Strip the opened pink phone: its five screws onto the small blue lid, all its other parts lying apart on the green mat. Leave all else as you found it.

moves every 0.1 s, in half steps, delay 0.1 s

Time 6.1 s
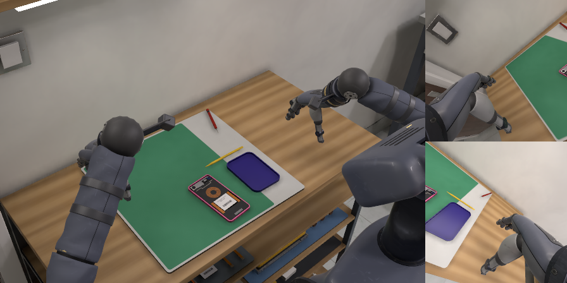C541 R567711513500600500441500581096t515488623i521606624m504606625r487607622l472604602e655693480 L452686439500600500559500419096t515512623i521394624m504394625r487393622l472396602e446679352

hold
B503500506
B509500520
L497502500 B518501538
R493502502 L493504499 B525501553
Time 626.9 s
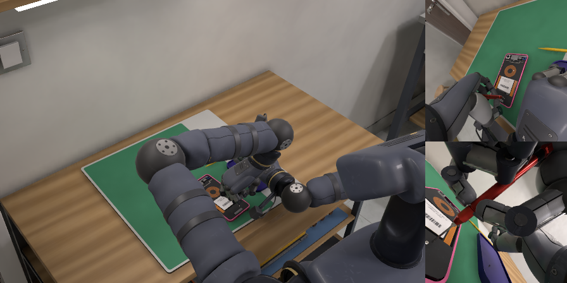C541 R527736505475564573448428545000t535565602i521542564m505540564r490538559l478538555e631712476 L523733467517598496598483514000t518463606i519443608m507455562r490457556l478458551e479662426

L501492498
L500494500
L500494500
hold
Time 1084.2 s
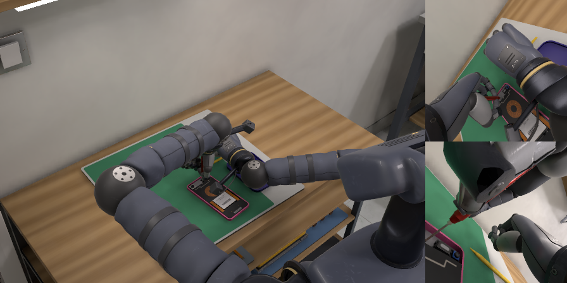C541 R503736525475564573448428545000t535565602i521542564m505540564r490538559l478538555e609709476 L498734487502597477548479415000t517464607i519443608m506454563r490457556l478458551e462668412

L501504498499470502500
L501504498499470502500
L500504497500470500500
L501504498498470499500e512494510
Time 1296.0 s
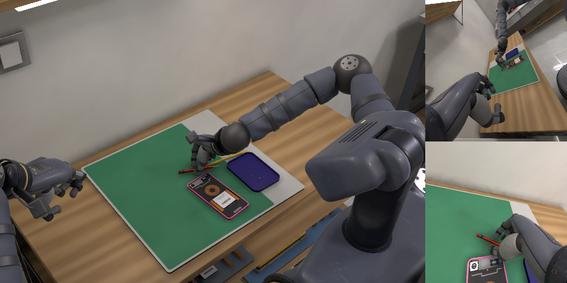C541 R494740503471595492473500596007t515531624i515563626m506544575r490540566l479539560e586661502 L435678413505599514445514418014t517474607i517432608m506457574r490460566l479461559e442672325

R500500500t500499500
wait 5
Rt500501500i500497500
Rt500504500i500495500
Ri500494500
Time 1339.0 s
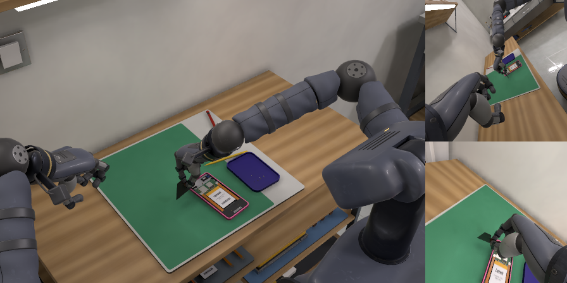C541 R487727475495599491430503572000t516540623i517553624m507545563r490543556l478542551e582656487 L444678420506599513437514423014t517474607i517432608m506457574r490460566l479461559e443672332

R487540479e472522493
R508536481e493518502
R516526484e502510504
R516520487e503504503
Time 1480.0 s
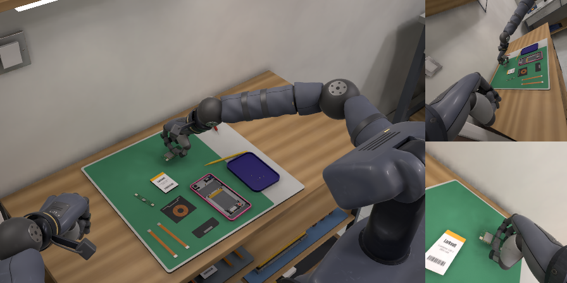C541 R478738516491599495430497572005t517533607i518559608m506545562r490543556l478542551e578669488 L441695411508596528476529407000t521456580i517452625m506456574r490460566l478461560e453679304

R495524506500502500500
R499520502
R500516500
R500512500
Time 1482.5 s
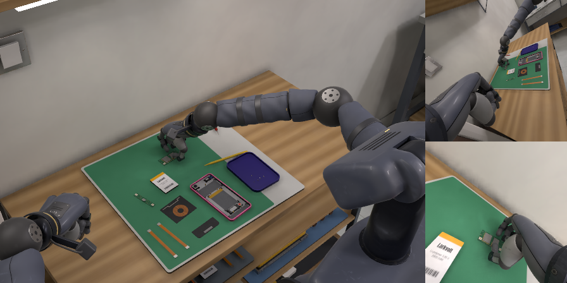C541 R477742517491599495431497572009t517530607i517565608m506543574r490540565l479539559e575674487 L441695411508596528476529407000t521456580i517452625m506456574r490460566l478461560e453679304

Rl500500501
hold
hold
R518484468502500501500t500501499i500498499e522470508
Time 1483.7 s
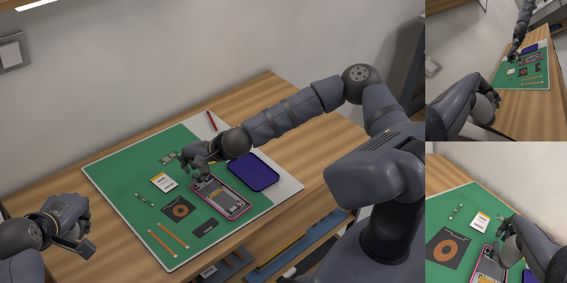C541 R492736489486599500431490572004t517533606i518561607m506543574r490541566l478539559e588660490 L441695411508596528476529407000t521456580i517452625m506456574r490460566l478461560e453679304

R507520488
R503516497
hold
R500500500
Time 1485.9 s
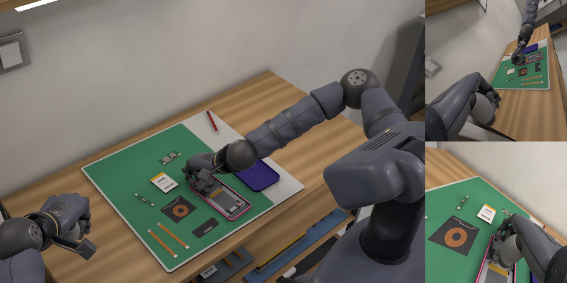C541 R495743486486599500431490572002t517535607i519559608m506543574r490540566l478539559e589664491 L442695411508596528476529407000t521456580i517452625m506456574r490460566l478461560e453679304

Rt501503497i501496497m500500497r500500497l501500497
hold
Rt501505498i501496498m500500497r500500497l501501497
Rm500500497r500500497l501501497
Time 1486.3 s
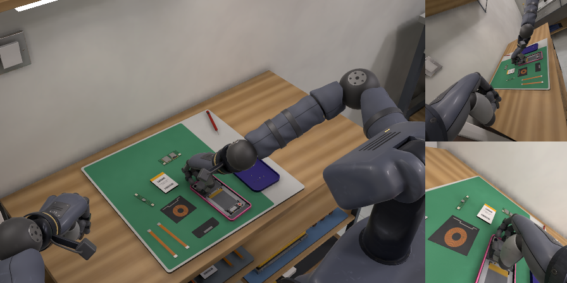C541 R495743486486599500431491572002t518534606i519559607m506543571r490540563l479539557e589664491 L441695411508596528476529407000t521456580i517452625m506456574r490460566l478461560e453679304

Ri500496499m500500497
Rm500500497r500500497l500500498
hold
Rm500500497r500500497l500500498
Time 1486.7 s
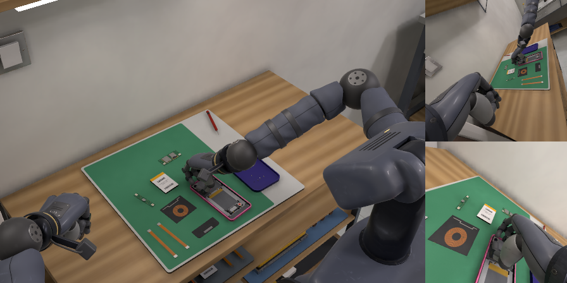C541 R495743486486599500431491572002t518534606i518559608m506543567r490540560l479540554e589664491 L441695411508596528476529407000t521456580i517452625m506456574r490460566l478461560e453679304

hold
Rm500500497r500501498l500501498
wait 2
R500498500t500504498m500501499r499501499l500501499
R500496500
R500494500
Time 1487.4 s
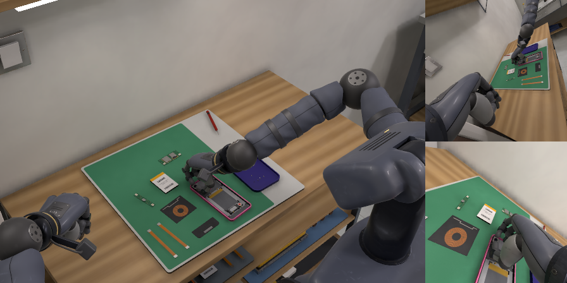C541 R495743486486599500431491572002t518534606i518559608m506544563r490541557l479541551e589664491 L441695411508596528476529407000t521456580i517452625m506456574r490460566l478461560e453679304

R501494498t500505498i501495498r500501499
R501492498
R502492501
R502490501e500488497
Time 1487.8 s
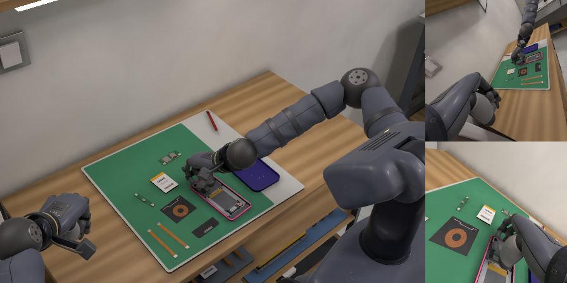C541 R495741486486599500431490572003t517534606i518559608m506544563r490542556l478542551e589663491 L441695411508596528476529407000t521456580i517452625m506456574r490460566l478461560e453679304

R500488500
hold
hold
hold
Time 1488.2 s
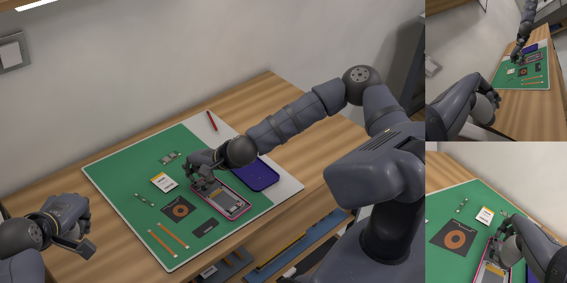C541 R495739486486599500431491572003t517534607i519559608m506544563r490542556l478542551e589661491 L441695411508596528476529407000t521456580i517452625m506456574r490460566l478461560e453679304

R499488502
R495478506
R485482518
R472494531
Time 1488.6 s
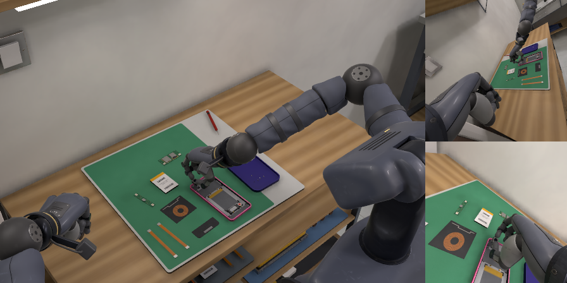C541 R494737486486599500431490572003t517534607i519559608m506544563r490542556l478542551e590660491 L441695411508596528476529407000t521456580i517452625m506456574r490460566l478461560e453679304

R460500545e475506492
R454502550e469508490
R463508542502500501500e472512493
R476518526
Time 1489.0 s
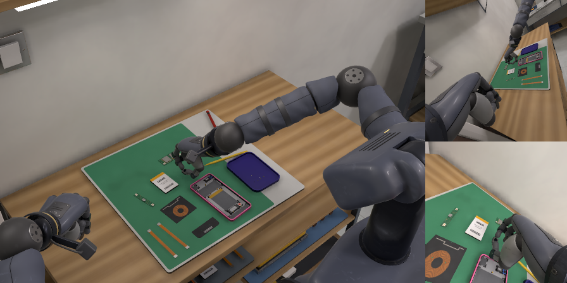C541 R486736495486599500431491572003t517534607i519559608m506544563r490542556l478542551e585661489 L441695411508596528476529407000t521456580i517452625m506456574r490460566l478461560e453680304

R489522514
R498524506
R500518503
R500514500
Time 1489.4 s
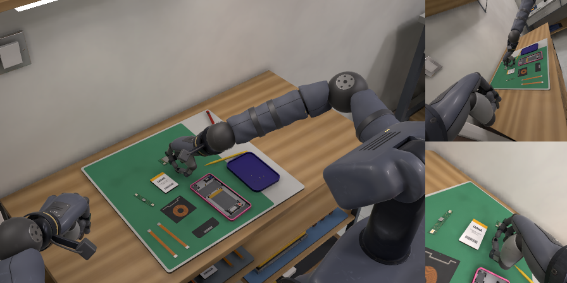C541 R483741499486599500431490572003t517534607i519559608m506544563r490542556l478542551e581665489 L441695411508596528476529407000t521456580i517452625m506456574r490460566l478461560e453679304

R500510500
R500506500
R500504500
hold
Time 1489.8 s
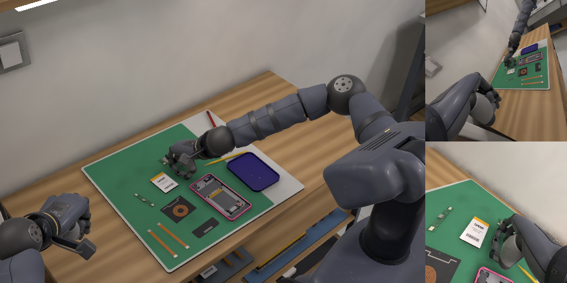C541 R483743499486599500431490572003t517534607i519559608m506544563r490542556l478542551e581667489 L441695411508596528476529407000t521456580i517452625m506456574r490460566l478461560e453679304

R501500498
hold
hold
Rt501504499i501496498
Rt500501499i500499499
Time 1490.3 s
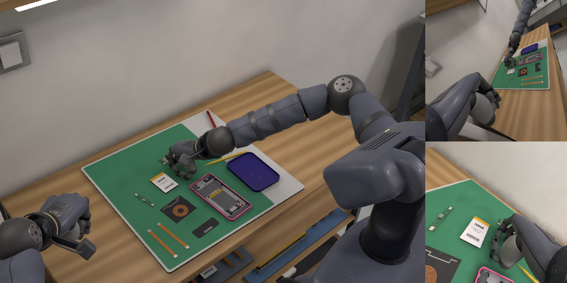C541 R483743499486599500431490572003t517534606i519559608m506544563r490542556l478542551e581667489 L441695411508596528476529407000t521456580i517452625m506456574r490460566l478461560e453679304

Rt500499500i500501500
Rt500497500i500502500
Rt500496500i500504500
Rt500498500i499504500m500499503r500499502l500499502
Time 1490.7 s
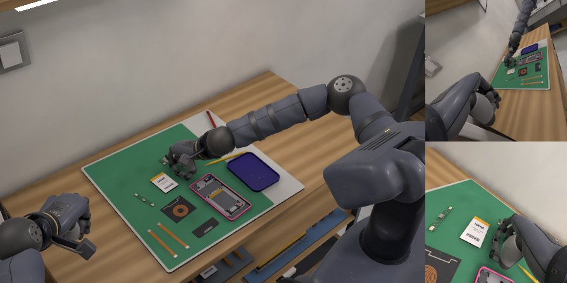C541 R483744499486599500431490572004t517533606i519559608m506544563r490542556l478542551e581667489 L441695411508596528476529407000t521456580i517452625m506456574r490460566l478461560e453679304

Rm500500506r500499504l500499503
Rm500500506r500497505l501498506
Rm500500506r500499506l500500504
Rm500500505l500500502
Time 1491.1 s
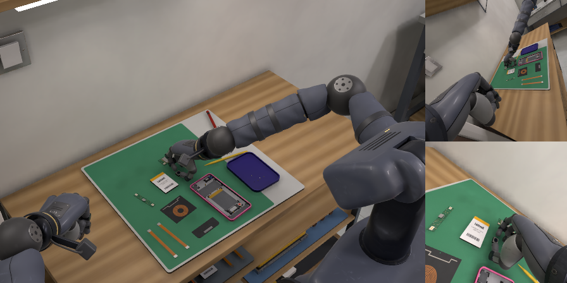C541 R483744499486599500431490572008t517531606i518563608m506544568r490541560l478540554e581667489 L441695411508596528476529407000t521456580i517452625m506456574r490460566l478461560e453679304

Rm500500502r500501503l500500502
Rm500500502r500500502
R500498500m500500502r500500502
R500494500l500500502
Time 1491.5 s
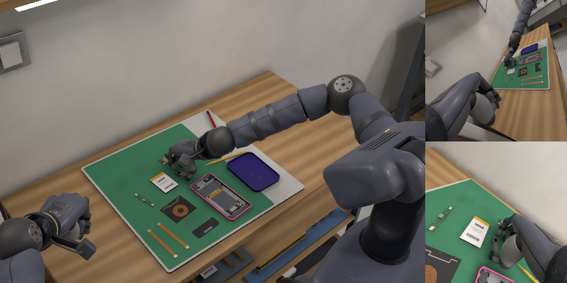C541 R483744499486599500431490572008t517531606i518564608m506544572r490540565l478540557e581667489 L441695411508596528476529407000t521456580i517452625m506456574r490460566l478461560e453679304

R500490500r500500501
R500486500
R500482500l501499501
R502486501
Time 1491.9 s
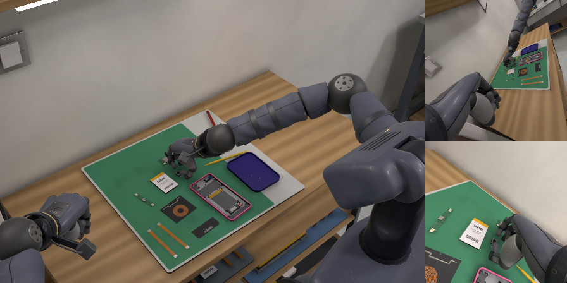C541 R483741499486599500431490572008t517531606i518564608m506544574r490540566l478540559e581666489 L441695411508596528476529407000t521456580i517452625m506456574r490460566l478461560e453679304

hold
hold
hold
R530490473497500497500t500502499i500498499e520480504
R559480448495500496500t501504498i501495498m500500498r500500498l500501498e542466509
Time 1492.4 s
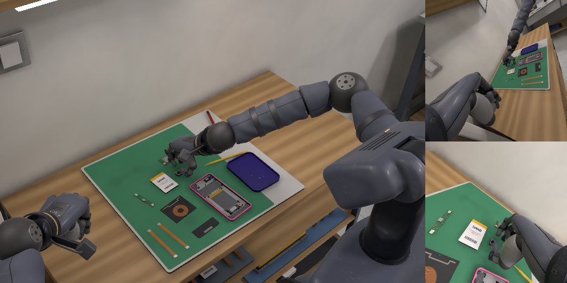C541 R483740499486599500431490572008t517531606i518564608m506544574r490540566l479539560e582665489 L441695411508596528476529407000t521456580i517452625m506456574r490460566l478461560e453679304

R572480438495500496500t500501499i500498499m499500500r499500500l500500499e549468510
R574490436497500495500t501504499i501496498m500500498r500500498l500500498e548476508
R574498436495500493500t500499501i500501501m500500502r500500501l500500501e543482507
R572500438494500495500e542484506
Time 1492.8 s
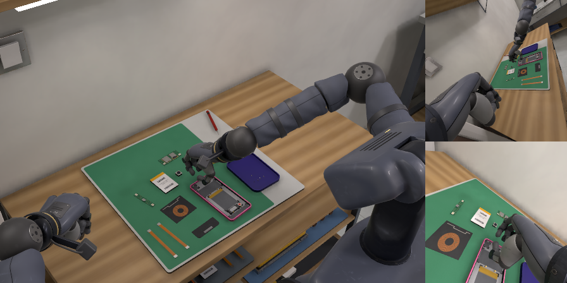C541 R497737487489599497431494572003t518534605i518560607m506544573r490540565l479539558e592659491 L442695411508596528476529407000t521456580i517452625m506456574r490460566l478461560e453679304

R572500438494500495500m500500502e536488504
R571500439495500493500e532490503
R559500448497500495500e526494503
R544502459495498496500e520494501
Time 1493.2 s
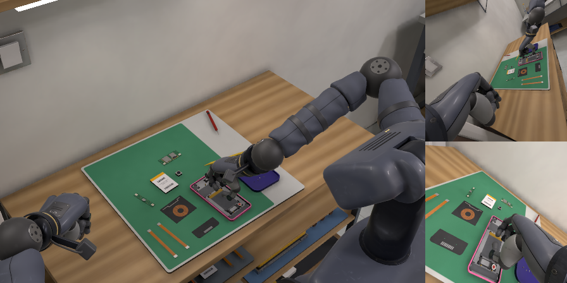C541 R513737473492600494431499573005t518533606i518561608m506543574r490540566l479539559e600656492 L442695411508596528476529407000t521456580i517452625m506456574r490460566l478461560e453679304

R528512476
R512520489
R504516495
hold
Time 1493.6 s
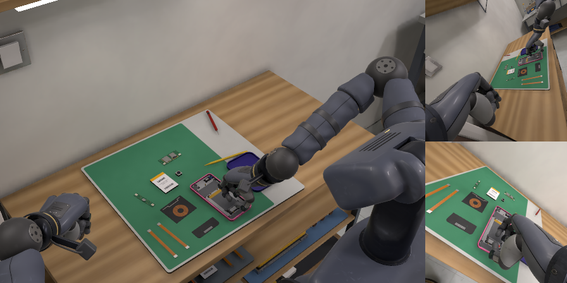C541 R520739467494599492431502572005t518533606i518561608m506543574r490540566l479539559e602657493 L442695411508596528476529407000t521456580i517452625m506456574r490460566l478461560e453680304

hold
hold
hold
R499506502
R499512502
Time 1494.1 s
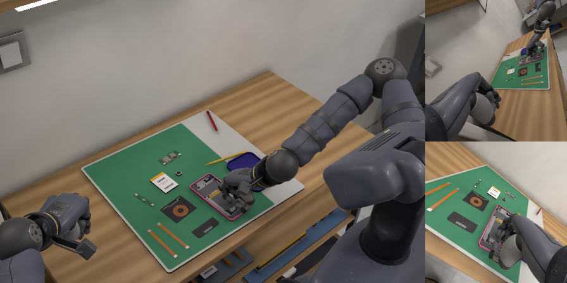C541 R520740467494599492431502572005t518533606i518561608m506543574r490540566l479539559e602657493 L441695411508596528476529407000t521456580i517452625m506456574r490460566l478461560e453680305

R500514500
R500510500
R500506500
R500504500
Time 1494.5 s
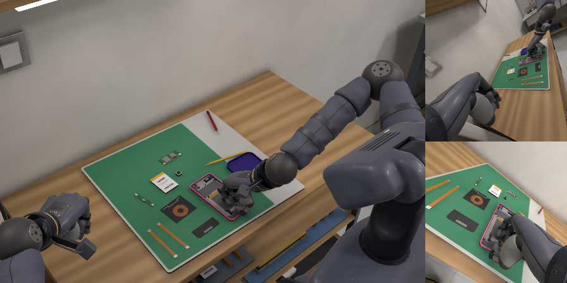C541 R519742467494599492431502572005t518533606i518561608m506543574r490540566l479539559e601659493 L441695411508596528476529407000t521456580i517452625m506456574r490460566l478461560e453680305

R502504501
hold
R500502500
hold
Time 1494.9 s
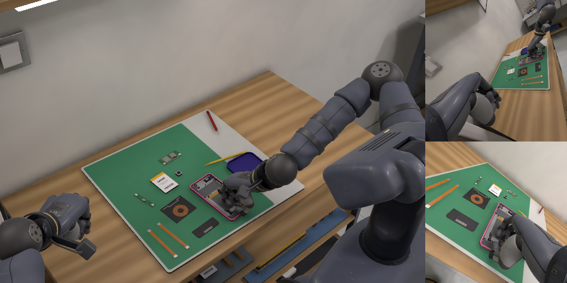C541 R520743467494599492431502572005t518533606i518561608m506543574r490540566l479539559e601660493 L441695411508596528476529407000t521456580i517452625m506456574r490460566l478461560e453680304

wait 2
Rt500505500i500495500
hold
Ri501495500
Rt500499500i500499499
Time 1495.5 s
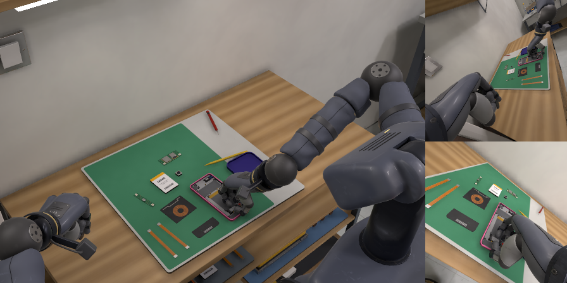C541 R520743467494599492431502572001t518535606i518559608m506543574r490540566l479539559e601660493 L441695411508596528476529407000t521456580i517452625m506456574r490460566l478461560e453680304

Rt500501498i500496497m500500498r500500499l500500499
Rt500502498i500496497m500500497r500500497l501500497
Rt500504498i501496498m500500497
Rm500500497r500500497
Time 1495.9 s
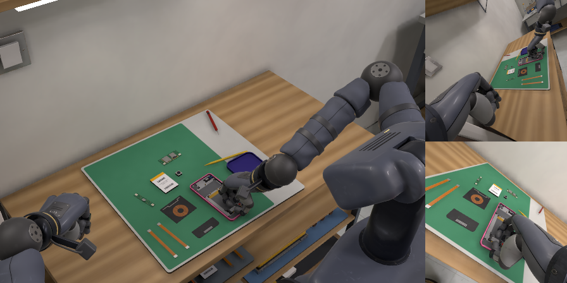C541 R519743467494599492431502572002t518534606i518558608m506543573r490540565l479539558e601660493 L441695411508596528476529407000t521456580i517452625m506456574r490460566l478461560e453680304

Rm500500497r500500497l500500498
Rm500500497l500500498
Rm500500497r500500497l500500498
Rm500500497l500501498
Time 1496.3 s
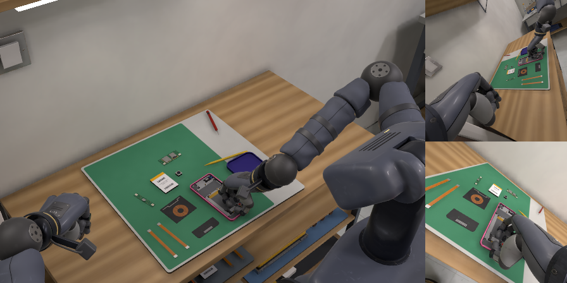C541 R519743467494599492431502572002t518534606i519558608m506544569r490540561l479539555e601660493 L441695411508596528476529407000t521456580i517452625m506456574r490460566l478461560e453680305

hold
Rm500501498r500501498l500501498
hold
hold
R500498500m500500499r499502499
